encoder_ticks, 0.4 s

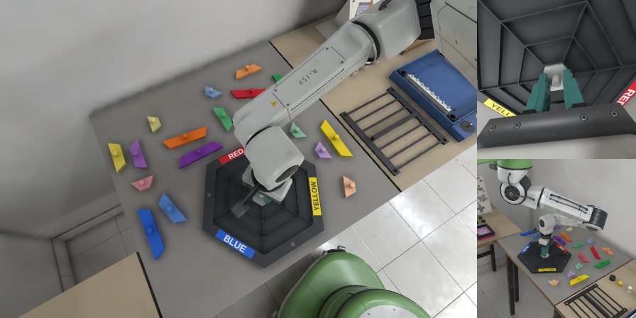R joints 62 77 -131 126 -127 68 -27, 555 -3 32, 0 0 -100, 97 25 0, 25. Torso joints 530. Base. Head -45 66. Camera 484 153 607, 29 -29 -91, -71 -71 0
2748,2921,558,3485,599,2819,1739,25,530,0,0,2048,1536,2798

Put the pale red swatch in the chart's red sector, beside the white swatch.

2748,2931,569,3498,610,2826,1745,25,530,0,0,2048,1536,2798
